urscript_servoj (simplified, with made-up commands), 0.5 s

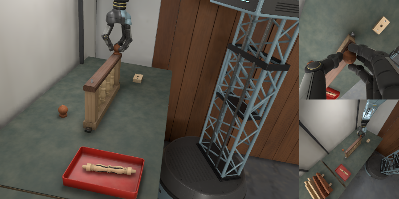R joints -19 61 -40 116 77 35 94, 606 -135 235, 1 0 -100, -99 -17 -1, 36, tips 0 -28 176, 30 6 172, 0 32 180, -30 8 173. Torso joints 809. Camera 772 955 571, -28 -83 -49, -96 25 13
servoj([-0.3323, 1.0665, -0.6976, 2.0262, 1.3420, 0.6163, 1.6342])
rq_move(194)
set_thumb([0.000, -0.028, 0.176])
set_index([0.030, 0.006, 0.172])
set_middle([0.000, 0.032, 0.180])
set_ring([-0.030, 0.008, 0.173])
set_torso([0.809])

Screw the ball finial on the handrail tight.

servoj([-0.3381, 1.0704, -0.7034, 2.0247, 1.3312, 0.6188, 1.6532])
rq_move(157)
set_thumb([0.000, -0.042, 0.175])
set_index([0.030, 0.033, 0.177])
set_middle([0.000, 0.041, 0.179])
set_ring([-0.030, 0.033, 0.178])
